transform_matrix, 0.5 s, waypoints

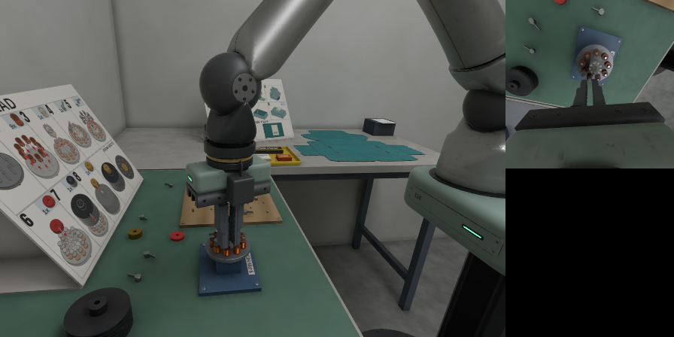R 564 111 883, 0 0 -100, -93 -36 0, 9. Base. Camera 588 476 1133, -14 -93 -35, -99 14 4
matrix: 0.363 -0.932 -0.001 0.564 -0.932 -0.363 -0.001 0.111 0.000 0.001 -1.000 0.883; gripper: 0.009
base: 0.000 0.000 0.000

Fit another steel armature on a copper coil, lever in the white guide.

matrix: 0.364 -0.932 0.000 0.564 -0.932 -0.364 0.000 0.111 0.000 0.001 -1.000 0.878; gripper: 0.007
